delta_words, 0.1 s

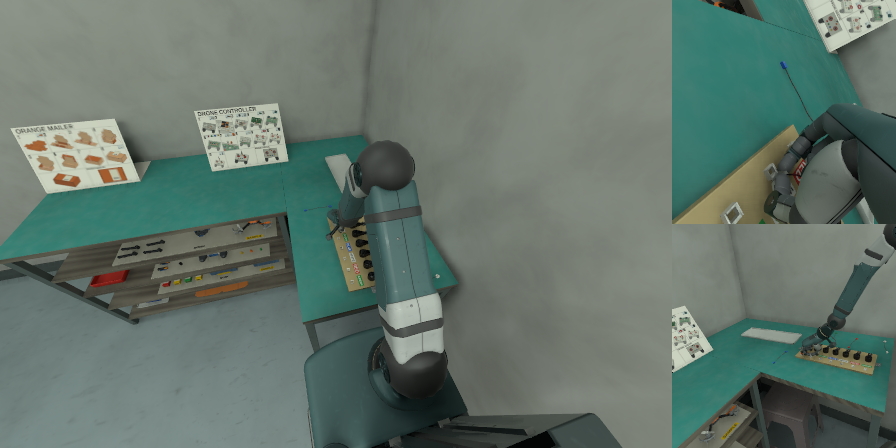R 8 736 619, 19 97 14, -50 -3 87, 0, tips 17 36 106, 19 54 108, 6 45 63. Base. Head -14 49. Camera 747, 0 75 66, 100 0 0

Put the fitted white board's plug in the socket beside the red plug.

R left 2 near 1 tipaway 0t501505498i501494497 B500500500
